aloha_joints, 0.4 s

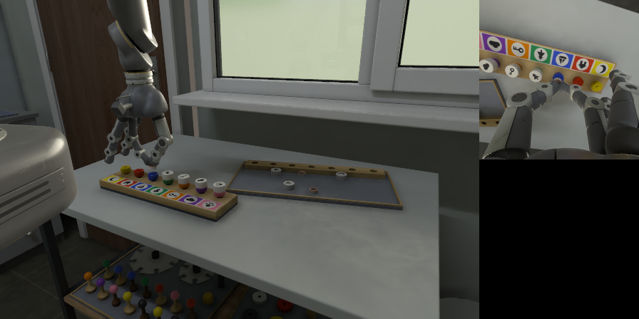R joints 12 35 24 116 -35 40 -68, 535 65 88, 0 -1 -100, 7 100 -1, 0, tips 0 -12 176, 30 99 175, 0 8 178, -30 100 175. Torso joints 768. Base. Camera -116 -360 351, 90 27 -35, 28 -96 -2
[0.217, 0.606, 0.418, 2.028, -0.614, 0.690, -1.182, 0.00, 0.000, -0.012, 0.176, 0.030, 0.099, 0.175, 0.000, 0.008, 0.178, -0.030, 0.100, 0.175, 0.768, 0.000, 0.000, 0.000]

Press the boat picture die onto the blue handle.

[0.212, 0.623, 0.413, 2.027, -0.616, 0.671, -1.171, 0.00, 0.000, 0.021, 0.155, 0.030, 0.099, 0.175, 0.000, -0.039, 0.142, -0.030, 0.099, 0.175, 0.768, 0.000, 0.000, 0.000]
